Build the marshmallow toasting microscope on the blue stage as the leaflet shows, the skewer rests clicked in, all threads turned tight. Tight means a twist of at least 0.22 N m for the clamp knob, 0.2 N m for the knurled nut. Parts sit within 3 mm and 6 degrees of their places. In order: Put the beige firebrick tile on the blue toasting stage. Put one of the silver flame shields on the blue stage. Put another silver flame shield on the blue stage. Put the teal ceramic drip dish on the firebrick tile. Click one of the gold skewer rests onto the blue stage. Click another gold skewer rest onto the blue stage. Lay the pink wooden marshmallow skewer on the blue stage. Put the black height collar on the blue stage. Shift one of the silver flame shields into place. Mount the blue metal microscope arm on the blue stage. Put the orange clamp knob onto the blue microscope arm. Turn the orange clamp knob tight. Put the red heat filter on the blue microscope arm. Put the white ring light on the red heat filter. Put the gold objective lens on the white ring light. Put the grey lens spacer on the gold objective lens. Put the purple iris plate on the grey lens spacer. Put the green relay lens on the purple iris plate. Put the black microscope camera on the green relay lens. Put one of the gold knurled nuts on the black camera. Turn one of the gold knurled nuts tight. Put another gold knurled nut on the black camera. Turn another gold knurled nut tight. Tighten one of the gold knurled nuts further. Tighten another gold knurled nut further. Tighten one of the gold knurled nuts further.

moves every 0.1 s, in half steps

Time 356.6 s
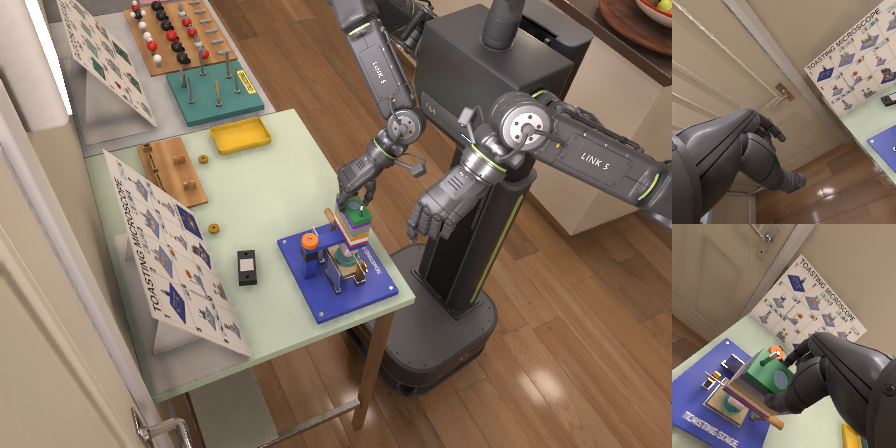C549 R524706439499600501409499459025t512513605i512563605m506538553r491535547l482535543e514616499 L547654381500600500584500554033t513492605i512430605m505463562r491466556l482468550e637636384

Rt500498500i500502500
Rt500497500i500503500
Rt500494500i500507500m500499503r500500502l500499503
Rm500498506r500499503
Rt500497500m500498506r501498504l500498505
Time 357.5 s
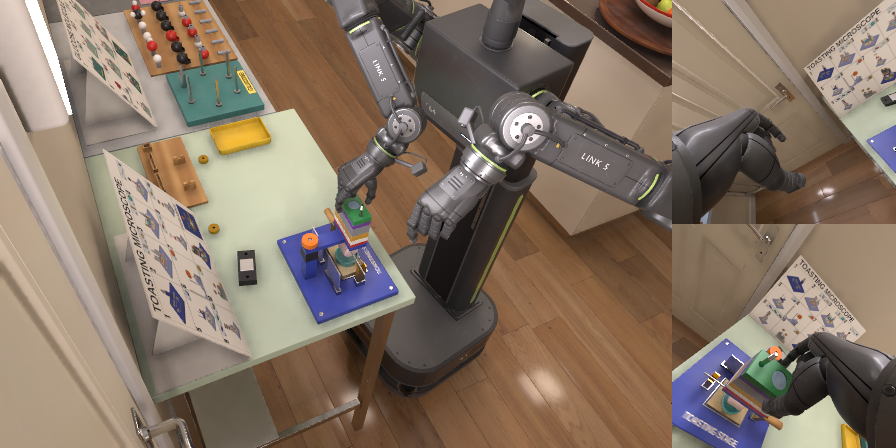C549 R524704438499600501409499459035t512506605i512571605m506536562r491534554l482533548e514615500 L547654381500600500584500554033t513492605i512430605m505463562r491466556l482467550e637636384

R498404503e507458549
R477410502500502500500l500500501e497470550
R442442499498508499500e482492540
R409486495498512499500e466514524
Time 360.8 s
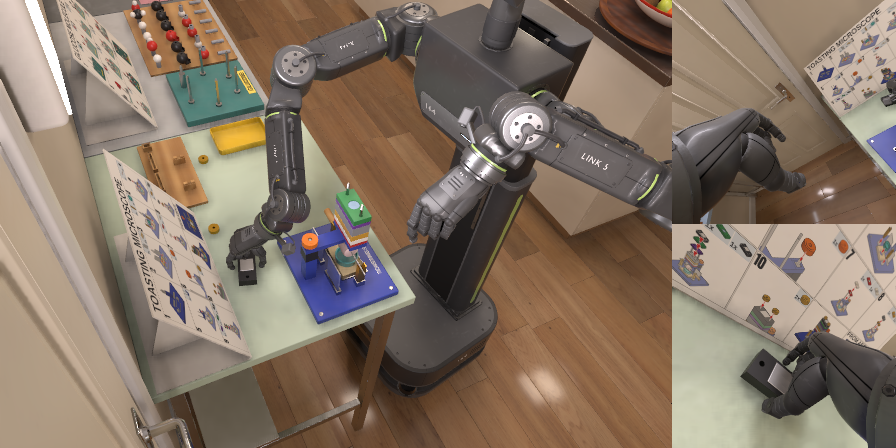C549 R467755433500600500401500486035t512506605i512571605m506536562r492534555l482533550e491674504 L547654381500600500584500554033t513492605i512430605m505463562r491466556l482467550e637636384

hold
hold
hold
Rt500504500i500495500
hold
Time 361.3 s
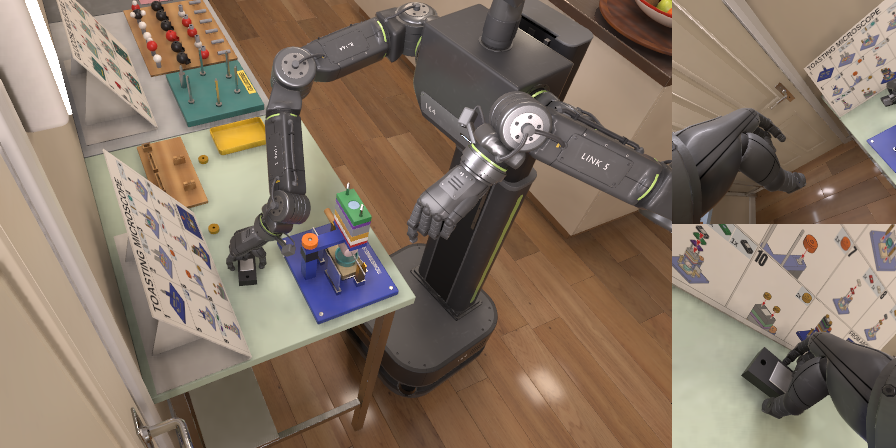C549 R467755433500600500401500486033t512507605i512570605m506536562r492534555l482533550e491675504 L547654381500600500584500554033t513492605i512430605m505463562r491466556l482467550e637636384

Rt500504500i500495500
Rt500504500i500495500
Rt500504500i500495500
Rt500504500i500494500
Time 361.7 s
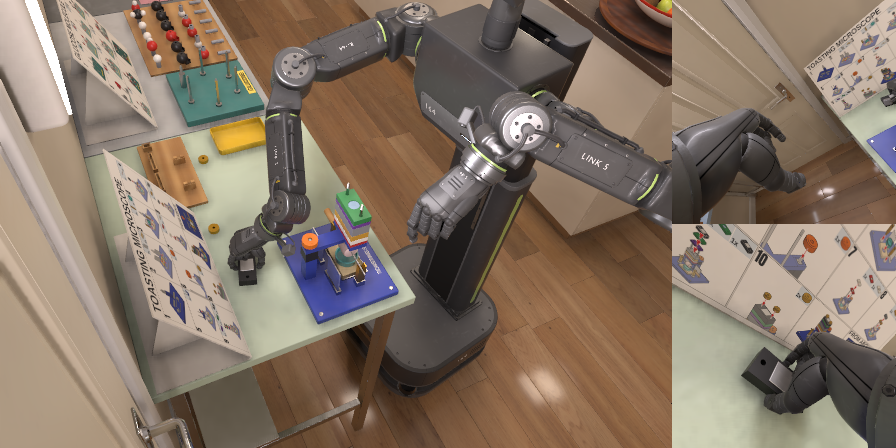C549 R467755433500600500401500486025t512512605i512564605m506536562r492534555l482533550e491675504 L547654381500600500584500554033t513492605i512430605m505463562r491466556l482468550e637636384

Rt500504500i500497500
Ri501496499
Rt501508499i502492499m500500499r500500498l501500499
Rt501512498i502487498m500500497l501500498
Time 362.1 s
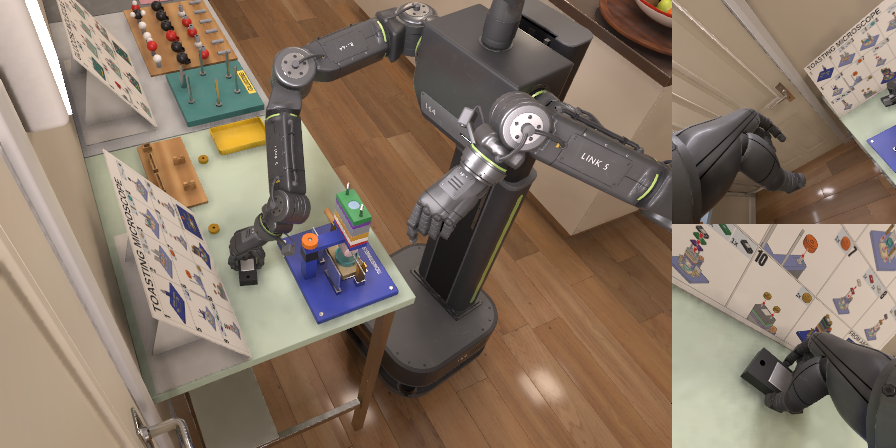C549 R467755433500600500401500486023t513513605i513562605m506536561r492534554l482533549e491675504 L547654381500600500584500554033t513492605i512430605m505463562r491466556l482467550e637636384

R501484503r500500497
R501456503t501514498i501486497m500500497l501500498
R501424503m500500497r500500498l500500498
R501398503r500500498l500500498
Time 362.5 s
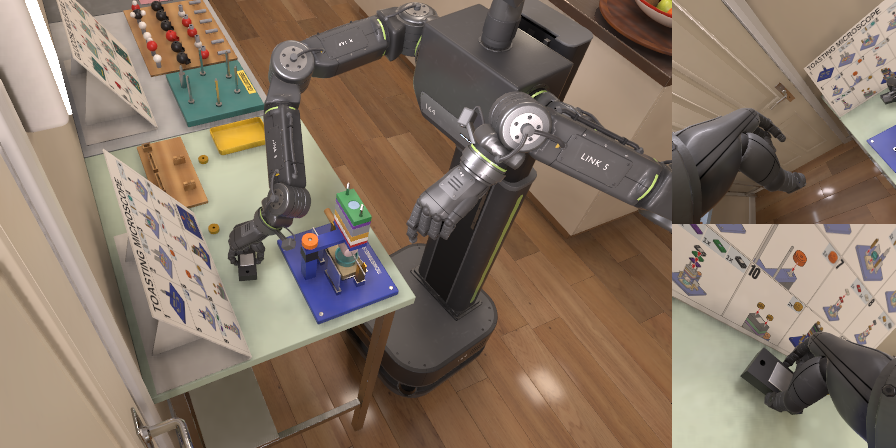C549 R467748433500600499401500486022t513514605i512561606m506536557r492534552l482533547e490672506 L547654381500600500584500554033t513492605i512430605m505463562r491466556l482467550e637636384

R506382506t501513498m500500497r500500498l500500498e489428517 Le498500499
R516374505500498500500e495406511
R530374505500496500500m500500497r500500498l500501498e504392505
R548376506502494501500e512386503
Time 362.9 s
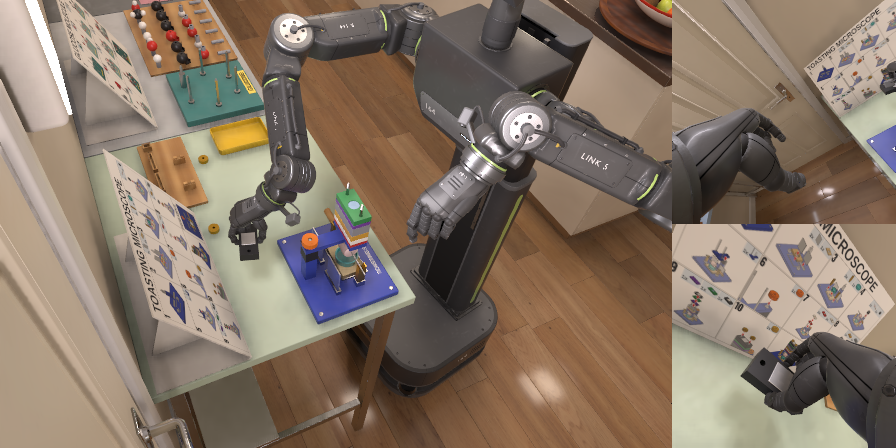C549 R470729433499600499401499484022t513514605i512561605m506536554r492534549l482534545e488658508 L547654382500600500584500554033t513492605i512430605m505463562r491466556l482468550e637636384

R567382509503492499500e522380502
R582390512501488498500m500501499r500501499l500501499e532378501
R597398514501486498500e539382501
R608404516501484498500e548388499
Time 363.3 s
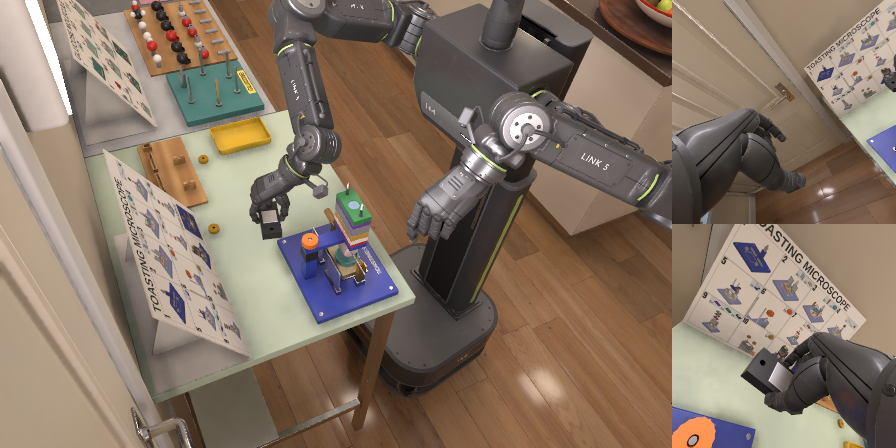C549 R483712435499600499402499478023t513514605i512561605m506537553r492534548l482535544e492639509 L547654381500600500584500554033t513492605i512430605m505463562r491466556l482467550e637636384

R615410516503484499500e553396498
R620412516503484499500m500501500r500501499l500500499e552410500
R622414516501484498500e551420501
R622414516501484498500e562416503
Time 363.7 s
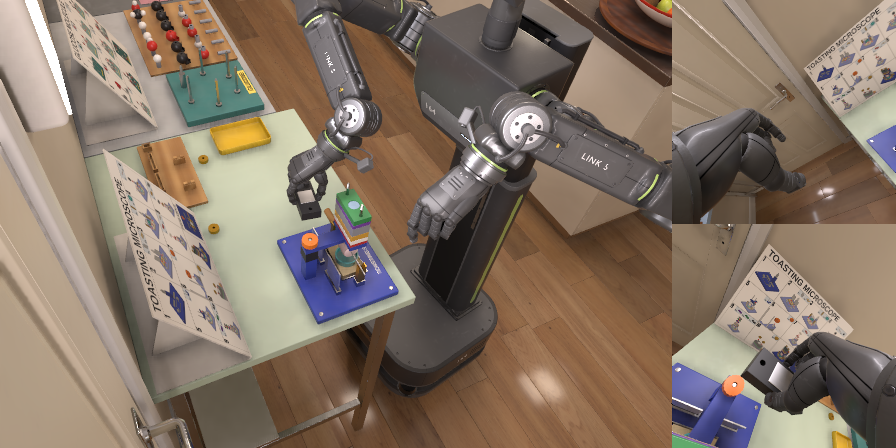C549 R502698436499600499405499470023t513514605i512561605m506538553r492535547l482535543e500624509 L547654381500600500584500554033t513492605i512430605m505463562r491466556l482467550e637636384

R622418516501482498500e569418503
R624422517500482500500e583414503
R609450514501484498500e571436495
R580496512
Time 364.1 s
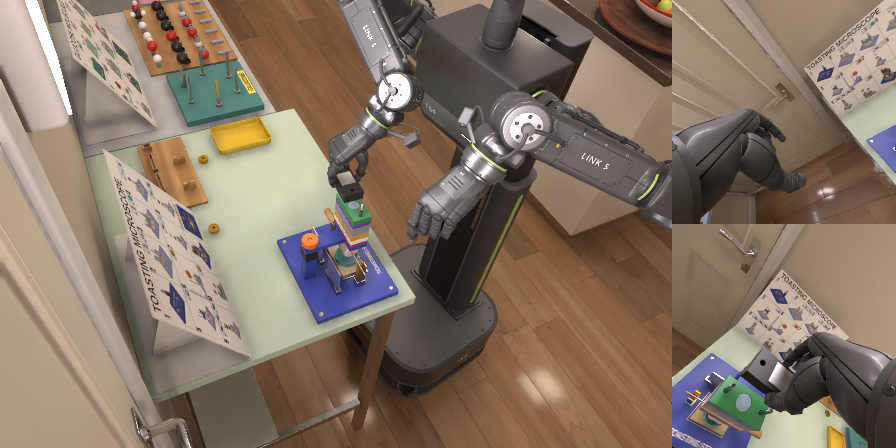C549 R520687438499600499408499461023t513514605i512561605m506538553r492535547l482535543e512611510 L547654382500600500584500554033t513492605i512430605m505463562r491466556l482467550e637636384

R548526506501494498500
R521530504
hold
hold
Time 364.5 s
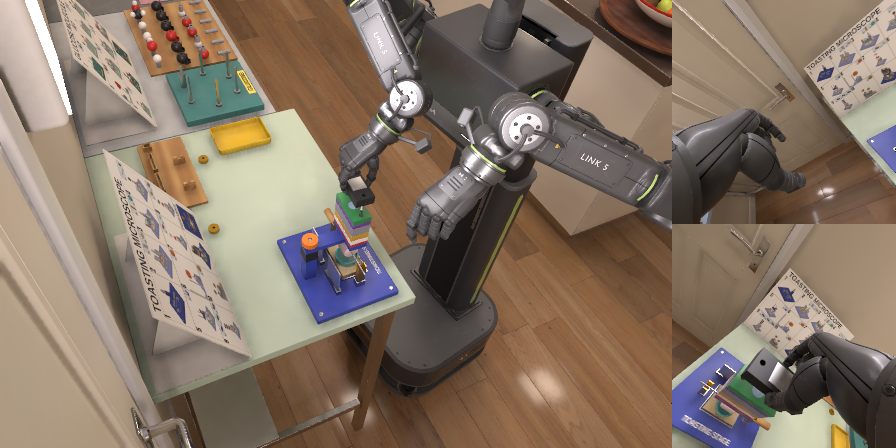C549 R524692438500600500409499460023t513514605i512561605m506538553r492535547l482535543e514610507 L547654381500600500584500554033t513492605i512430605m505463562r491466556l482467550e637636384

hold
hold
hold
R501506503500498500500
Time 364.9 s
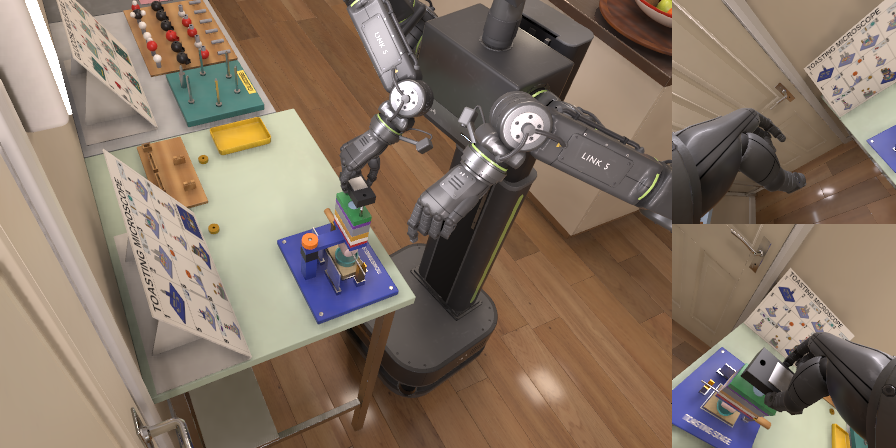C549 R524692439500600500409500459023t513514605i512561605m506538553r492535547l482535543e515610507 L547654382500600500584500554033t513492605i512430605m505463562r491466556l482467550e637636384

R498514503500496500500
R500518504
R500518504
hold
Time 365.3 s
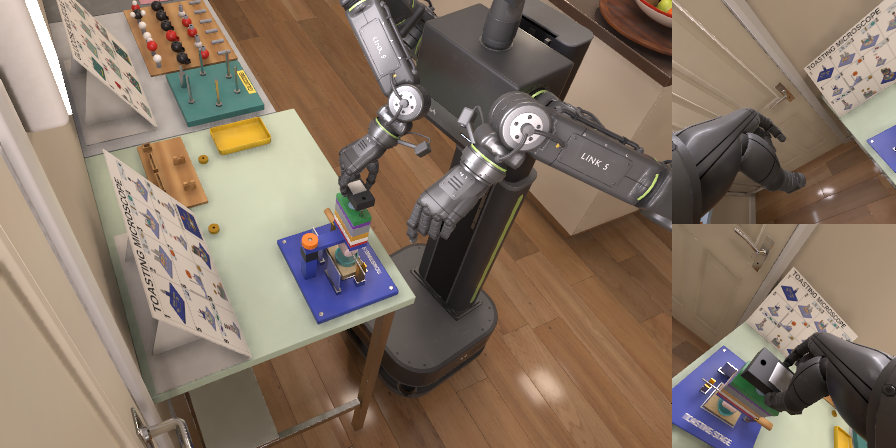C549 R524695439500600500409500458023t513514605i512561605m506538553r492535547l482535543e514611506 L547654381500600500584500554033t513492605i512430605m505463562r491466556l482468550e637636384

hold
hold
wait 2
R501504503
R499510502
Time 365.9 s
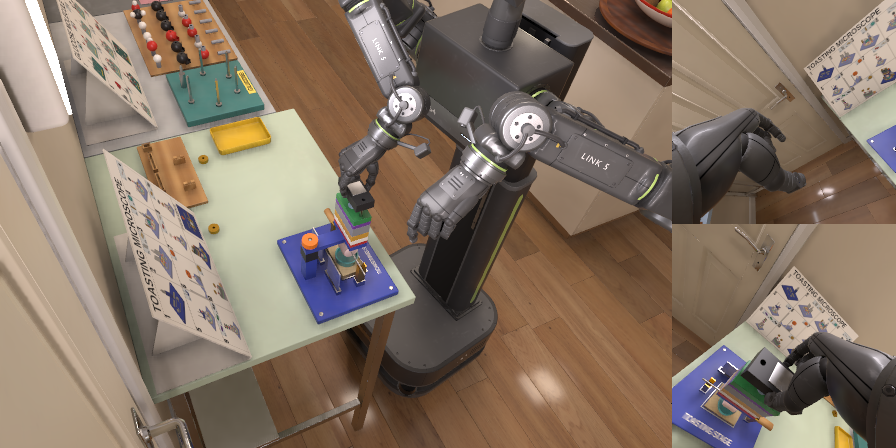C549 R524695439500600500409500458023t513514605i512561605m506538553r492535547l482535543e514612506 L547654381500600500584500554033t513492605i512430605m505463562r491466556l482467550e637636384

R499514502
R499516502
R501518503
R501520503
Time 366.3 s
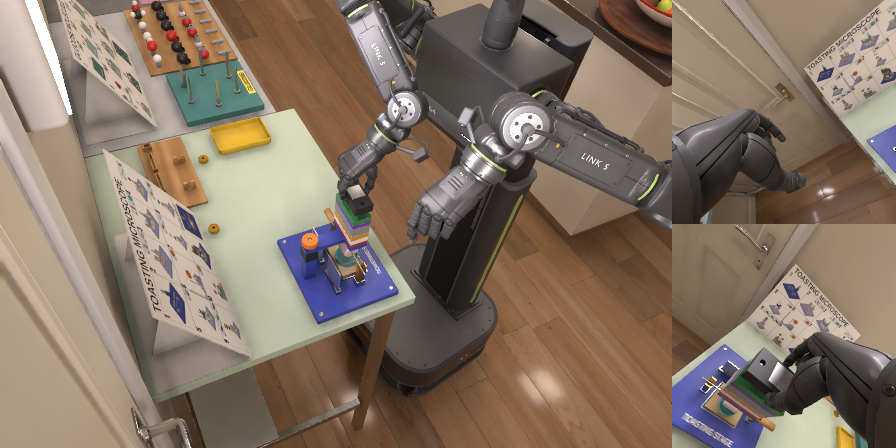C549 R524698439500600500409500458023t513514605i512561605m506538553r492535547l482535543e513613504 L547654381500600500584500554033t513492605i512430605m505463562r491466556l482467550e637636384

R501520503t500514497r499501499
R501520503
R502516504
hold
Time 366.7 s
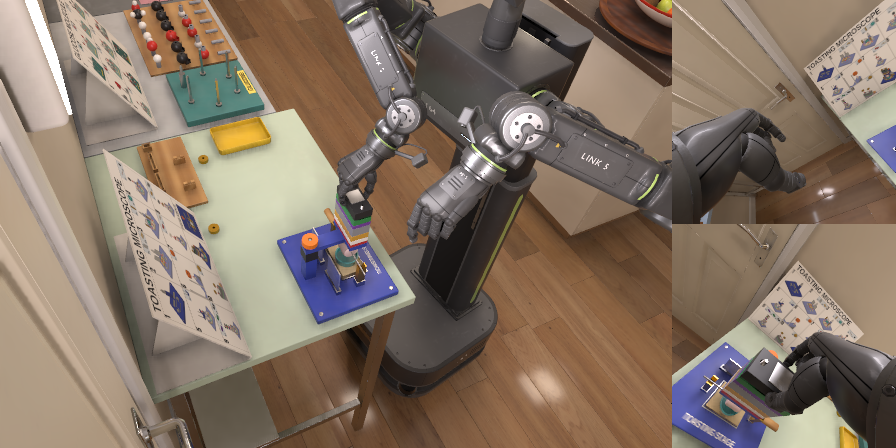C549 R524701439500600500409500458023t513514604i512561605m506538553r491536547l481535542e513614502 L547654381500600500584500554033t513492605i512430605m505463562r491466556l482467550e637636384

hold
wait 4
Rt500507499i501493499
Rt501500500i500499500
Rt500499500i500501500
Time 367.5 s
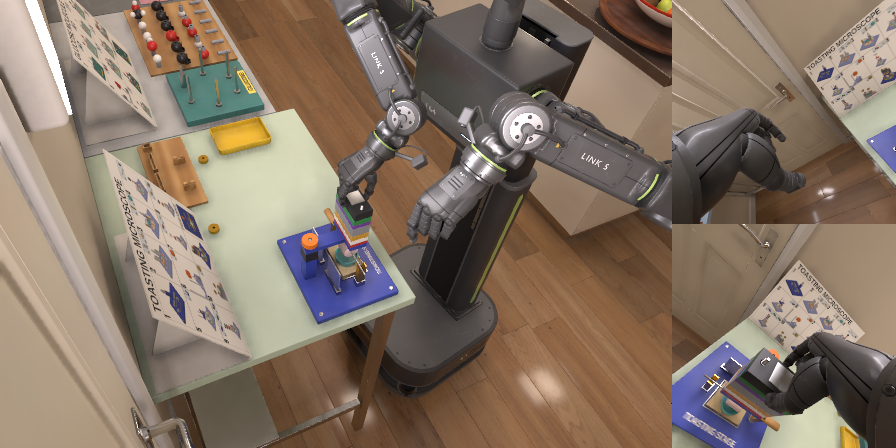C549 R524702439500600500409500458024t513513604i512562606m506538553r491536547l481535542e513615502 L547654381500600500584500554033t513492605i512430605m505463562r491466556l482467550e637636384

Rt500499500i500502500
Rt500498500i500502500
Rt500497500i500503500
Rt500494500i500508500m500499503r500499503l500499503
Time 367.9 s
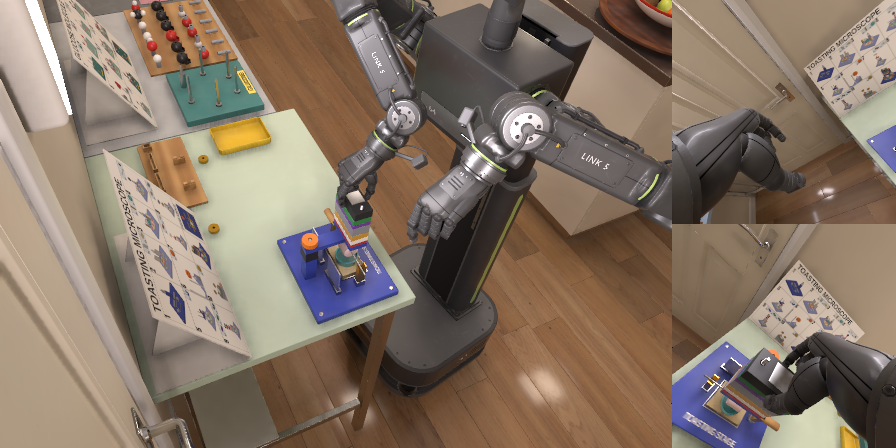C549 R524702439500600500409500458029t513510604i512565606m506538553r491536547l481535543e513615502 L547654381500600500584500554033t513492605i512430605m505463562r491466556l482468550e637636384

Rt500497500i501506500m500498506
Rt500499500m500498506r500498506l501499505
Rm500500505r500499503l501499502
R501490503m499501504
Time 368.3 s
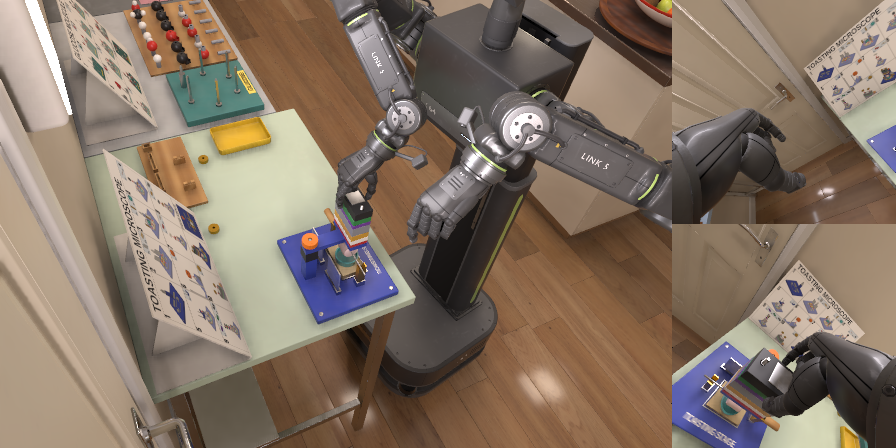C549 R524702439500600500409500458033t513508604i513570606m506536560r491534552l482533547e513615502 L547654381500600500584500554033t513492605i512430605m505463562r491466556l482467550e637636384

R501476503r500500502l500500501e508488510
R501464503m500500502
R501456503
R501462503r500500502l500500501
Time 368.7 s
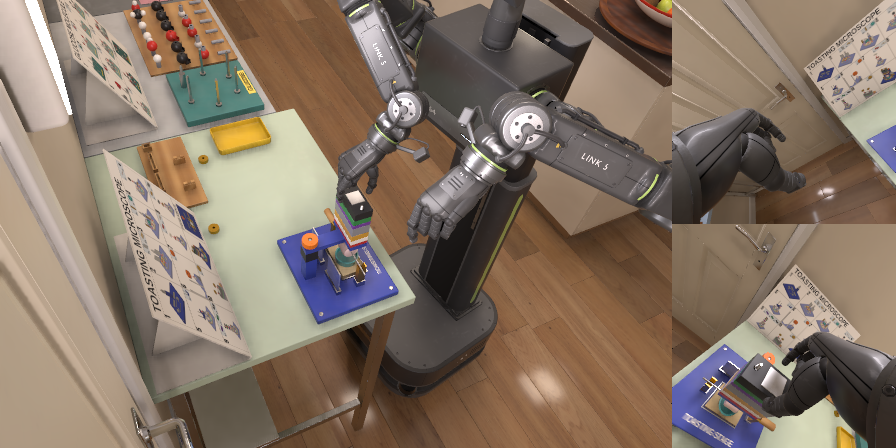C549 R524697439500600500409499458033t513508604i513570606m505537562r491534554l482533548e514612504 L547654381500600500584500554033t513492605i512430605m505463562r491466556l482467550e637636384

R501474503l500500501
Rl501500501
Rl501500501
hold
Rl500500501
hold
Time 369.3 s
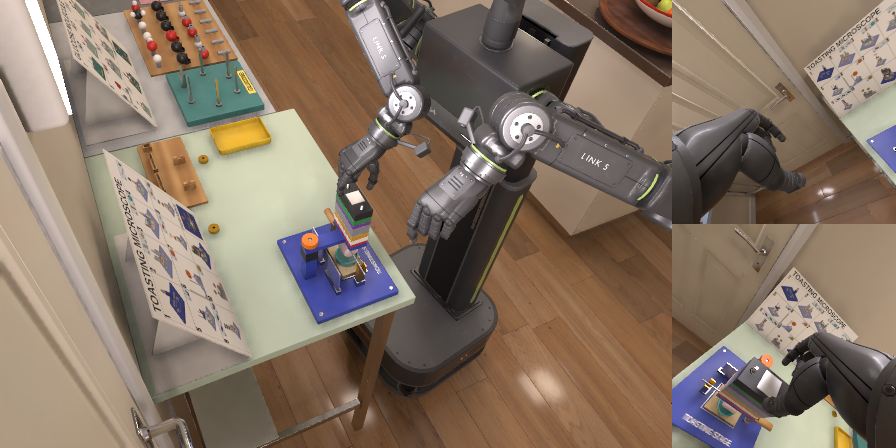C549 R524694438500600500409500458033t513508604i513570606m505537562r491534555l482533550e514611506 L547654381500600500584500554033t513492605i512430605m505463562r491466556l482467550e637636384

Ri500501500
Rt500496501i501506501m499501510
Rt500489500i504512500m498512529
Rt500485499i505513499m499537539
Rt500486498i506512498m501548530
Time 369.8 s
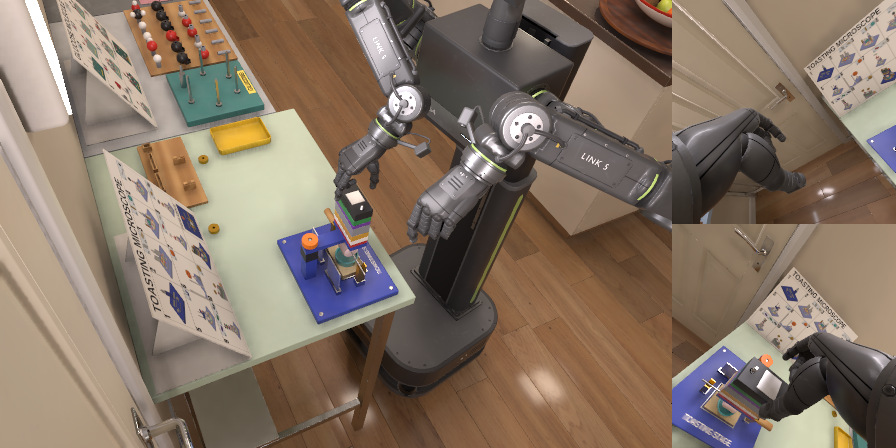C549 R524694438500600500409500458054t513498605i516582606m504549592r491534555l482533550e514611506 L547654381500600500584500554033t513492605i512430605m505463562r491466556l482467550e637636384

Rm502540513
Rm501521502
hold
hold
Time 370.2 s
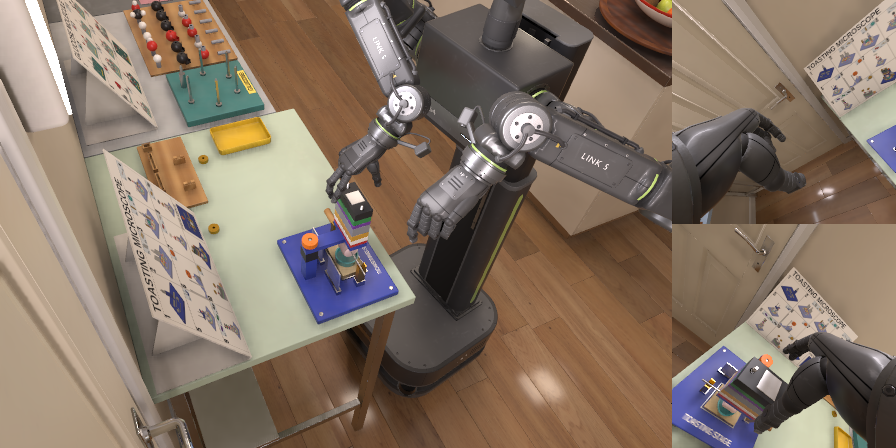C549 R524694438500600500409500458081t513489603i520589604m505589606r491534555l482533550e514611506 L547654381500600500584500554033t513492605i512430605m505463562r491466556l482467550e637636384

R500472504t500510501i500495501m500494499
R493448507502496501500t500516501i500489501m500489499
R465448514500484500500t500515501i500488501m500488500
R437470522500472500500t500512500i500489500m500487500e454502570
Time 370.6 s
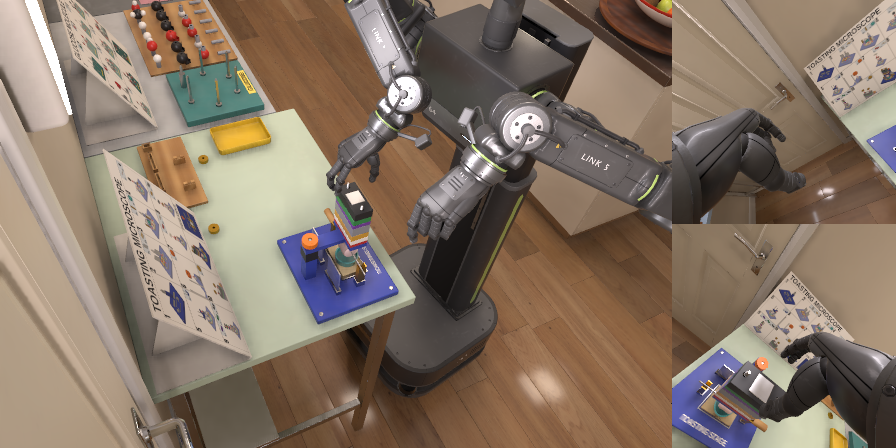C549 R523689439499600500410500456063t513503604i520579606m505579605r491534555l482533550e513610510 L547654381500600500584500554033t513492605i512430605m505463562r491466556l482467550e637636384

R409510528500460500500t500511500i500489500m500488500e432524578
R394542533500454500500t500506500i500490500m500489500e422544579
R391566535500450500500t500505500i500496500m500495500e418560578
R391576535499450502500i500496500m500497500e419574579
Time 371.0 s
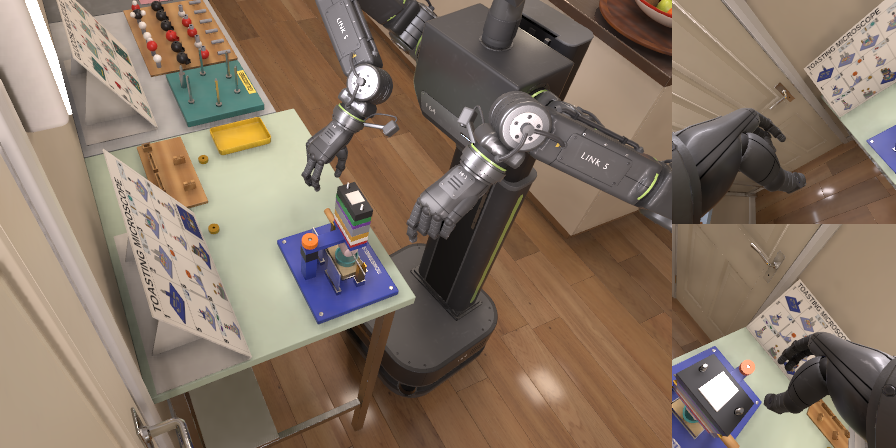C549 R507693443500600500423500436041t513513605i520567606m505566605r491534555l482533550e502615522 L547654382500600500584500554033t513492605i512430605m505463562r491466556l482467550e637636384

R391580535497450501500t501510499i499495499m500496499r500500499l500500499e416596584
R389582537497450501500t500501500i500498500m500499500r501500500l501500500e417618590
R387582537499450502500t500509498i500495499m500495499r500500499l501500500e426626591
R387584537499450502500t499496500i500501500m500501501r500500501e444620578
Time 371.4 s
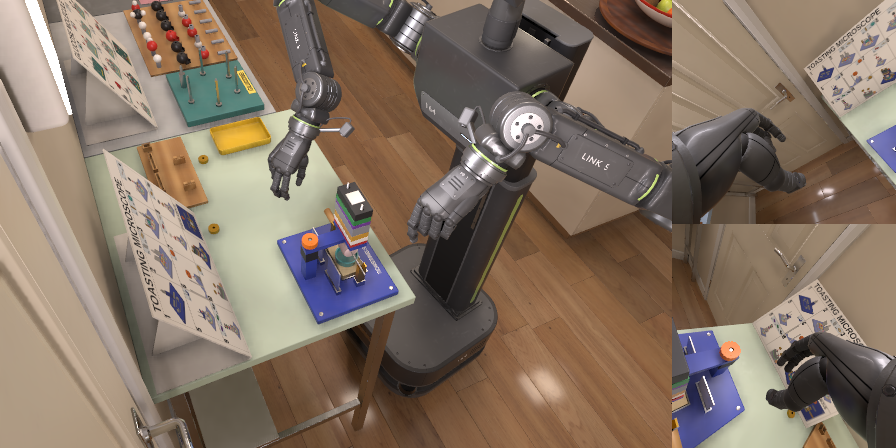C549 R490705448500600500444500417032t513518604i520563605m505563605r492534555l482533550e489631536 L547654381500600500584500554033t513492605i512430605m505463562r491466556l482468550e637636384

R385584536499450502500i500501500e459612569
R388582536499450502500e472596548
R388582536497450501500
R386580535497450501500
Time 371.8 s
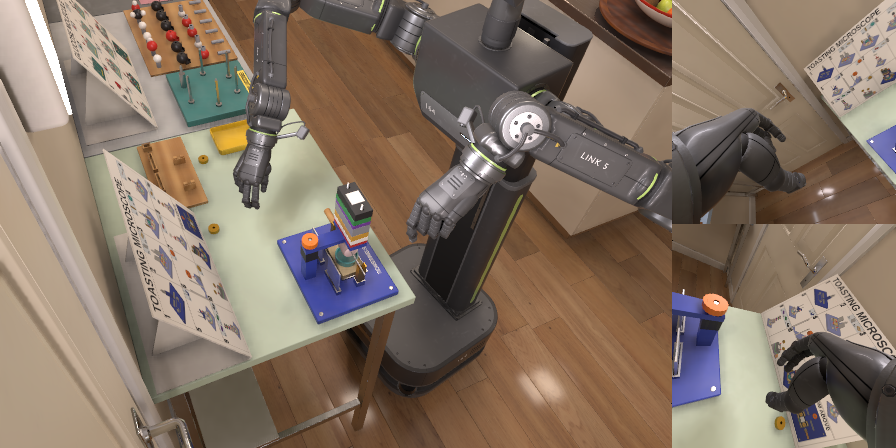C549 R472719453501600500469501405037t512515604i520564605m505564605r492534556l483533550e483647545 L547654382500600500584500554033t513492605i512430605m505463562r491466556l482467550e637636384

R386580535497450501500
R387580533498450503500
R393586532498452503500
R406590529498456503500
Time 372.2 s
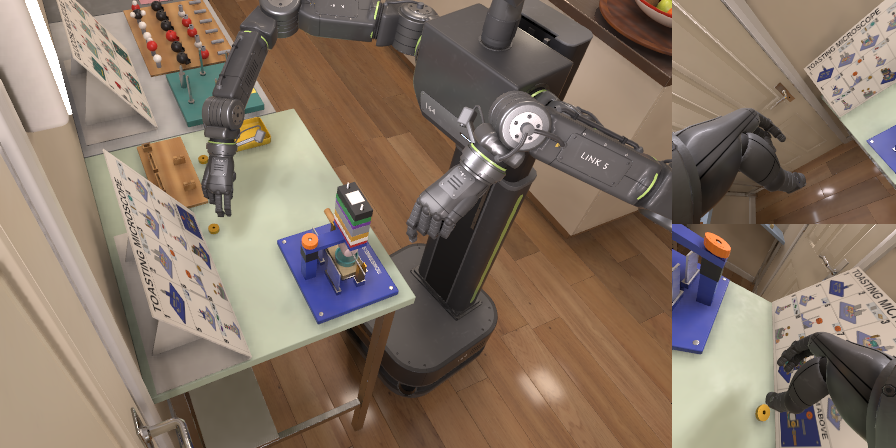C549 R454732458501600500495501400037t512515604i520564605m505564605r492534556l483533550e481663546 L547654382500600500584500554033t513492605i512430605m505463562r491466556l482468550e637636384

R434592522497468501500
R463584514497480501500
R484560507
R496532502
